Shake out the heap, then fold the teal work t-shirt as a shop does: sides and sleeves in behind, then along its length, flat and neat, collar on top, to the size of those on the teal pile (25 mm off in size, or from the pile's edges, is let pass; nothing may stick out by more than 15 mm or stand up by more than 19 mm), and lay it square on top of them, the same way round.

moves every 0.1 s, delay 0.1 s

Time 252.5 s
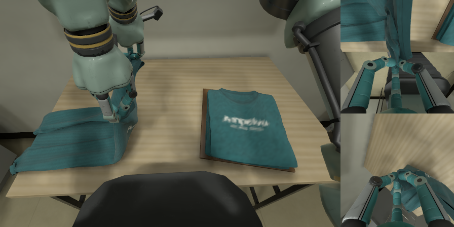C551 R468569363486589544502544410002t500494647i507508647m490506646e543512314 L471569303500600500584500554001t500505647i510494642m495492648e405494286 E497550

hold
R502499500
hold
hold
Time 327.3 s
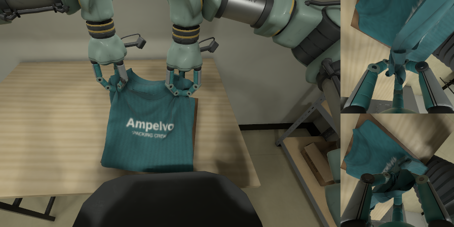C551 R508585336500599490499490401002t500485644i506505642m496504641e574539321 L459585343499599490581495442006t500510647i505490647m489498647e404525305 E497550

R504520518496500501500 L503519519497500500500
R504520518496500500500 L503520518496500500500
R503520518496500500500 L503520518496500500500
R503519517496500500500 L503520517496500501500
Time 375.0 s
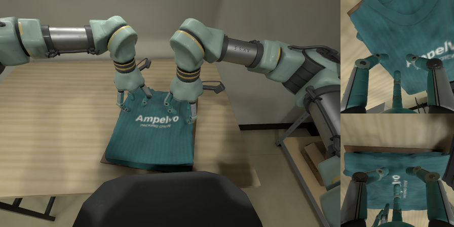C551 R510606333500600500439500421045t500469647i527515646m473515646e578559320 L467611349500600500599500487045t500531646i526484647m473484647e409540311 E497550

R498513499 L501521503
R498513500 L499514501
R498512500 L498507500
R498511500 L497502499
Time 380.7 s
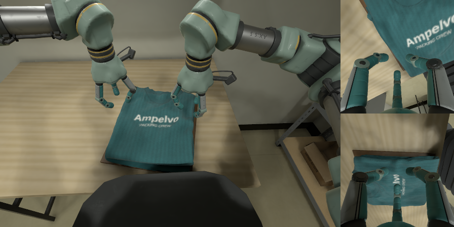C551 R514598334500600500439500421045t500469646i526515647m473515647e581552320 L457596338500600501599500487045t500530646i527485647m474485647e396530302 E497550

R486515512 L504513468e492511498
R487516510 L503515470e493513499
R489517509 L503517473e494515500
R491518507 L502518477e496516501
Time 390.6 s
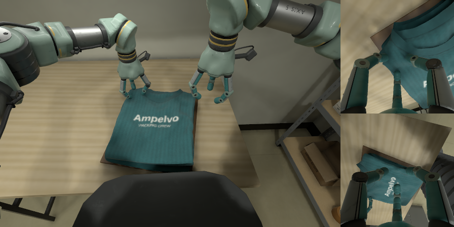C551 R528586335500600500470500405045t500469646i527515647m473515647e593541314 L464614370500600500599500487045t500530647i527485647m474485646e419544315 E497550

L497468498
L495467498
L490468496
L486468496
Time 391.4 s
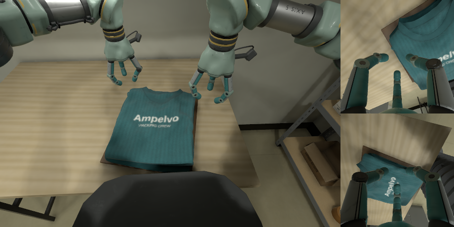C551 R528586335500600500470500405045t500469646i527515647m473515647e593541314 L456595368500600500599500487045t500530647i527485647m474485646e414531311 E497550

L466475492
L465478491
L465481491
L467485491
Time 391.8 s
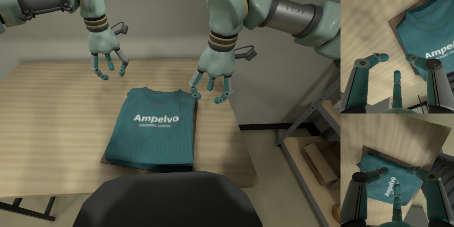C551 R528586335500600500470500405045t500469646i527515647m473515647e593541314 L447589367500600500599500487045t500530647i527485647m474485646e408527308 E497550

L476489493
hold
hold
hold
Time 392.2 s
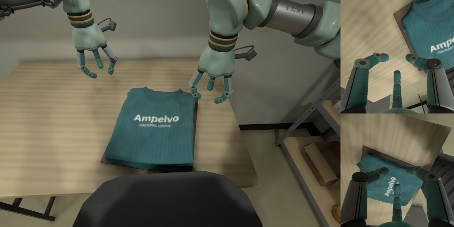C551 R528586335500600500470500405045t500469646i527515647m473515647e593541314 L440586365500600500599500487045t500530647i527485647m474485646e403525304 E497550

hold
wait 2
R501497496500501500500t500491500i507504500m493505500 L498497495t500508500i507496500m493496500
R503495493500502500500t500483500i514509500m485509500 L497495492t500517500i514492500m486492500
R505493490500503500500t500477500i520512500m479512500 L495493488t500523500i520488500m480489500
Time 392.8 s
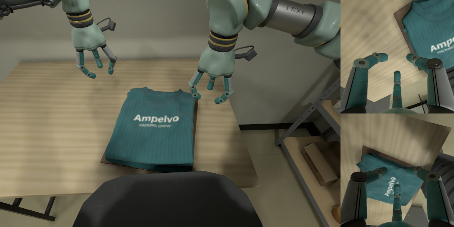C551 R528586335500600500470500405054t500464647i530517647m470517647e593541314 L439585365500600500599500487053t500535647i530483647m470483647e402525304 E497550

R506492488500503500500t500481500i518510500m482510500 L494492485t500520499i518490500m482490500
R507492487500504500500 L493492484
R507492487500504500500 L492492483
R507492487500504500500 L492491482
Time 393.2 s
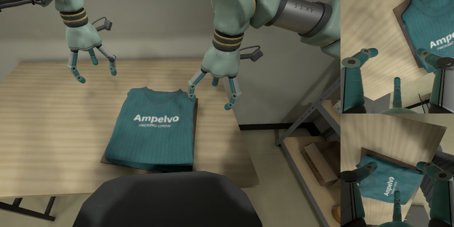C551 R530584332500600500466500406099t500442647i550528647m450529647e596540312 L437583360500600500599500487098t500558646i550472647m451472647e398523301 E497550

R507491486500504500500 L492490482
R508491485500504500500 L492490481i500499500
R508490485500504500500 L491490481
R508490485500504500500e505501497 L491490480
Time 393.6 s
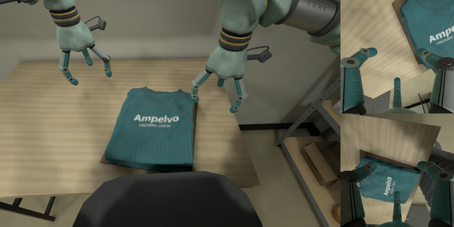C551 R532581328500600500462500408100t500442647i550529647m450529647e598539311 L434581355500600500599500487099t500558646i550471647m450471647e393522297 E497550

R508491485500504500500e505501497 L491491481
R507491485500504500500 L492491481
R508492486500504500500 L492491482
R507491487500504500500 L493491483
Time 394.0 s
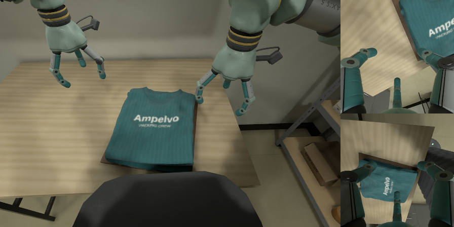C551 R534579323500600501458500409100t500442647i550529647m450529647e600539309 L432578350500600501599500487099t500558646i550471647m450471647e389520293 E497550

R507491487500504500500 L493492483
R506492488 L494492484
R506493489499503500500 L494493486
R504495492 L496495490
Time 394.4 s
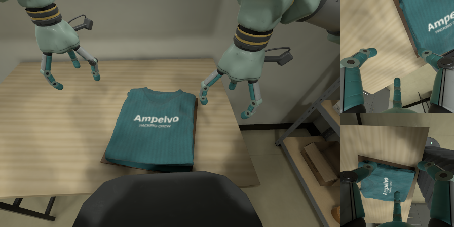C551 R536577320500600501455500411100t500442647i550529647m450529647e602538308 L430576345500600500599500487099t500558646i550471647m450471647e385519290 E497550

hold
hold
hold
hold
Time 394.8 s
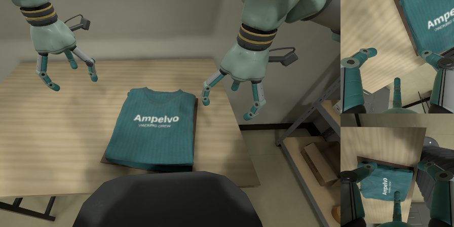C551 R537576319500600500454500411100t500442647i550529647m450529647e603538308 L429576344500600500599500487099t500558646i550471647m450471647e385519289 E497550

hold
hold
L501498498
hold
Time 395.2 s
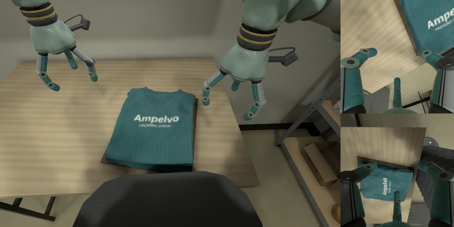C551 R537576319500600500454500411100t500442647i550529647m450529647e603538308 L429576344500600500599500487099t500558646i550471647m450471647e385519289 E497550

L501498499
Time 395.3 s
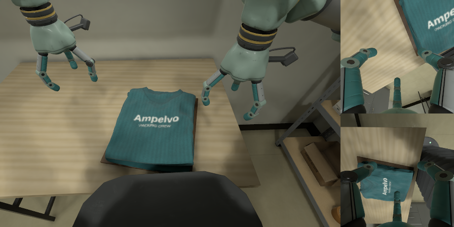C551 R537576319500600500454500411100t500442647i550529647m450529647e603538308 L429576344500600500599500487099t500558646i550471647m450471647e385519289 E497550

hold
hold
hold
hold
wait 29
done
